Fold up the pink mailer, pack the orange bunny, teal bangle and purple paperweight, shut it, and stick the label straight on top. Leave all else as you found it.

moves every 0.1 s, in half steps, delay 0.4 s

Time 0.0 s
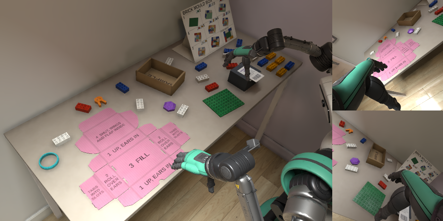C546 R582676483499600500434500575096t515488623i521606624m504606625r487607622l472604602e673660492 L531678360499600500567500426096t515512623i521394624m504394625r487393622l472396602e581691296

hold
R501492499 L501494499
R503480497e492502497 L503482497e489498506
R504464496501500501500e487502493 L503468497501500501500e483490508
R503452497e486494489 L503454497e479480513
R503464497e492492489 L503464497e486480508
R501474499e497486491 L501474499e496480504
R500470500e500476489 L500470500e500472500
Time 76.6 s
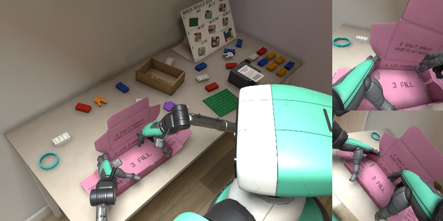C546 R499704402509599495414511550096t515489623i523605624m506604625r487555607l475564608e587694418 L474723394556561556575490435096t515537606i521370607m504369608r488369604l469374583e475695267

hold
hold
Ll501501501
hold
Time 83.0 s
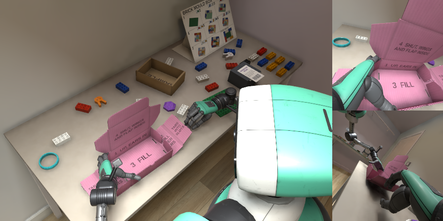C546 R538722445440570463440429463034t515522624i523570625m506571625r490540566l479539560e630695411 L474723394556561555575490435096t515536607i521370607m504369608r488369604l469375584e475696267

R457470461t500497500i500502500m500504501e499500499 Li501503502
R454476459t500493500i500506500m500508501e494506497
R451480458e490508498
R452486460m500503500e487510498 Li501503502
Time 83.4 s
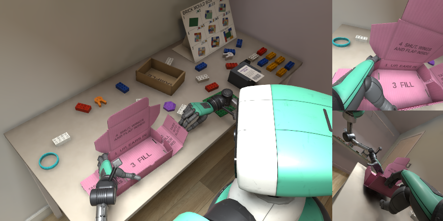C546 R530716438439570462441428463043t515518624i523576625m506576625r490540566l479539560e630695409 L474723394556561555575490435096t515536606i521370606m504369608r488369604l469375584e475695267

R454492464499498501500t500500501i500501500m500498500e482510498
R451502464499490501500t500501500 Lt487495502
R449510466500484500500t500503500i500498500
R459512478504484493500i500499500
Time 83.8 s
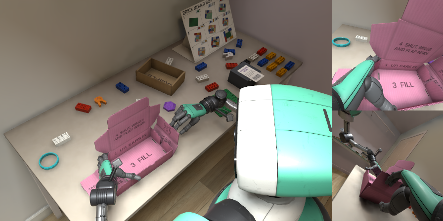C546 R522712430439570462441428463055t515513624i523581625m506583626r490540566l479539560e628697409 L474723394556561555575490435096t515536606i521370607m504369608r488369604l469375584e475695267

R475514494511486486500t500507499i500497500m500497499r500500498l500500499
R483512500517490478500t501512499i500494500m500495499r500500497l500500497
R486510497521492473500t501514498i500493500m500494499
R486510494524494471500t500496501i500501501m500499501r500500501l500500501 Li501502502
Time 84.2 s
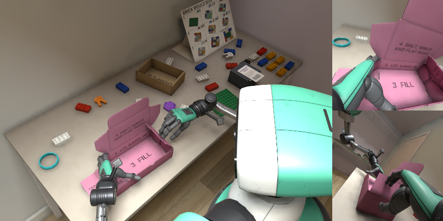C546 R512712422441569458443428460053t515513624i523580625m506582626r490540566l479539560e621699410 L474723394556561555575490435096t515536606i521371607m504369608r488369604l469375584e475695267

R487510493524496471500i500504500l500500502
R489510491524496471500t499490501i501505500
R490508493526496472500t500497500i500501500m500500501
R492510494527496471500 Li500502502
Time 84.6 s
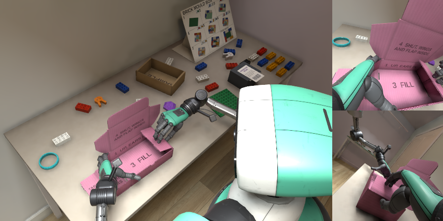C546 R508715421458583464437445446038t516523623i523575625m506577624r490540564l479539557e614694418 L474723394556561555575490435096t515536606i521371607m504369608r488369604l469375584e475695267

R496512496527496471500t500504500i500497500m500498500
R496512496526496472500t500505500i500498500
R496512499524496473500t500510499i500496500m500495499r500500498l500500498
R497512500520496478500t501514497i499494499m500493498r500500497 Lt487495501
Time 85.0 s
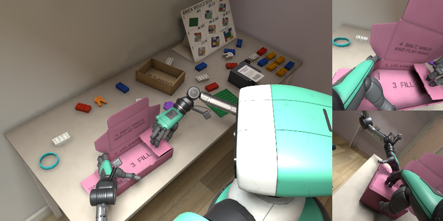C546 R507717420475594477430467437050t515514625i524579625m506578625r490540566l479539559e611690422 L474723394556561555575490435096t515536606i521370607m504369608r488369604l469375584e475695267

R501512501514496486500t500507499i500497499m500496499l501500497 Li501503501
R503510503509498492500i500497499m500495499r500500497
R503510503506498494500i500498500l500501498 Lt487494502
R503510506t500503500m500496500r499501498
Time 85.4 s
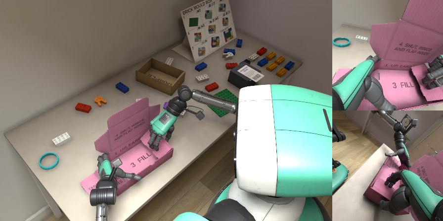C546 R507719419496600496428494431042t515519624i524576626m506577625r490540565l479539559e604687426 L474723394556561555575490435096t515536606i521370607m504369608r488369604l469375584e475695267

R503510506500498497500
R504512507500500497500t500503500i500498500m500496500
R504510507501500499500 Lt487494503i501501501
R503508506t500503500i500497500m500496500
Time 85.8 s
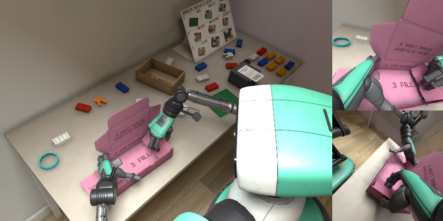C546 R508721420504600504429505430034t515525624i523573625m506574624r491540562l479539556e602685426 L474723394556561555575490435096t515537605i521371607m504369608r488369604l469375584e475695267

Ri500497500m500496500
Rt500503500i500497500
R500502503t500503499i500496499m500496499 Li500501502
Rm500496499
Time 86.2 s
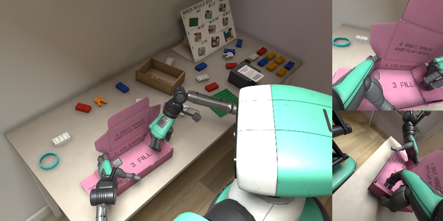C546 R509723421505600505430507429029t515528624i523571625m506571625r490541561l478540555e602686426 L474723394556561555575490435096t515537606i521371607m504369608r488369604l469375584e475696267

Rt500503499m500496499 Lt487494502
Ri500497500
Ri500497500m500496499
Rt500504499i500496500
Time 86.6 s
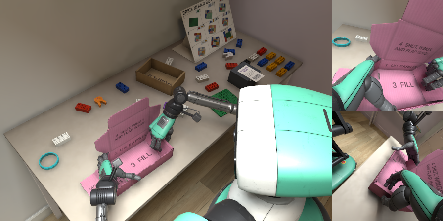C546 R509723421505600505430507429024t515530624i523569625m506569625r490541561l478540555e602686426 L474723394556561555575490435096t515536606i521370607m504369608r488369604l469375584e475696267

R500502503t500505499m500495499 Lt488494503
R501502504t501507499i499495499
R501504504t501508499i499494499m500495499
R500504506t501508498i499493498m499494498 Li501503501
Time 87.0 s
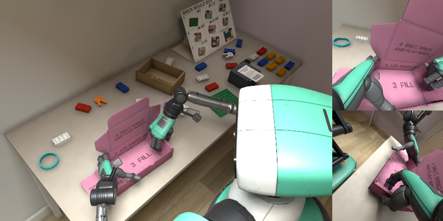C546 R509723421505600505430507429022t515531623i524568625m506568625r490541561l478540555e602686426 L474723394556561556575490435096t515537606i521369607m504369608r488369604l469375584e475696267

R500504506t501509498i499492499m499493498
Rt501510497i499491498m499492497
R501506507t501511497m500491497l501500499
Rt501512496i499490497
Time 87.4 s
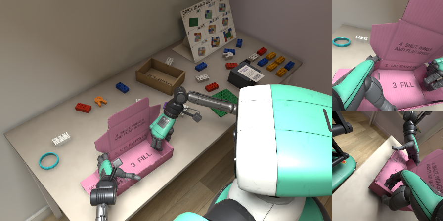C546 R509723421505600505430507429018t516534623i523567625m507566625r490541561l478540555e602686426 L474723394556561555575490435096t515536606i521369607m504369608r488369604l469375584e475696267

R501504507t501513496m500490497r500501499
Rt501514495i499490497
R503502506t501515495i499489497m499489496
R503500506
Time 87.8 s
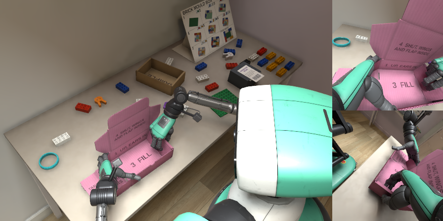C546 R509723421505600505430507429017t516534623i523566625m506566625r490541561l479540555e603686426 L474723394556561555575490435096t515536606i521371607m504369608r488369604l469375584e475696267

R500500506t501516494i498488496m499488495r500500499l500500499
R500498506t501517493i498487496m500487495 Li500501501
hold
Rt501519492i499486496m500486494r500501499
hold
Rt501521491i498485495m499485494r500501499l500501499
hold
